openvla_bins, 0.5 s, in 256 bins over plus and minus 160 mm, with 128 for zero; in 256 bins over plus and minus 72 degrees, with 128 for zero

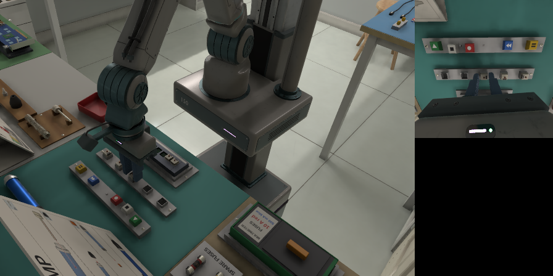R -164 74 758, -7 74 67, -78 -46 42, 22. Camera 610, 7 -74 -67

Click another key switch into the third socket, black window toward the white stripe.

128 128 129 128 128 128 37
